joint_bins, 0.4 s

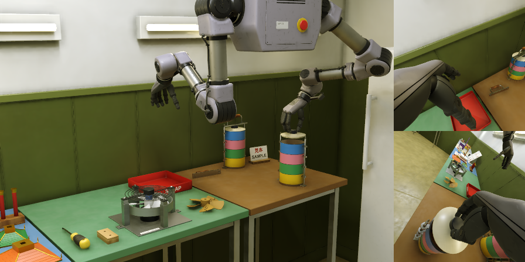R joints -34 49 123 74 -63 -68, 238 -318 248, 0 0 -100, 14 99 0, 29, tips 15 25 125, 22 68 125, 5 69 126, -12 62 122, -31 63 110. L joints -5 -4 132 12 -87 10, 423 196 381, 4 -34 -94, -100 -3 -3, 96, tips 15 12 123, 26 -105 124, 5 -106 125, -16 -106 122, -40 -102 103. Torso joints 783. Base. Camera -1318 1079 664, 85 -49 -20, -50 -86 -1

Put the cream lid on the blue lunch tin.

137 103 111 117 114 111 38 128 128 128 128 128 128 128 128 128 128 128 128 128 128 128 128 128 128 128 128 128 255 128 128 128 128 128 128 128 128 128 128 128 128 128 128 128 128 128 128 128
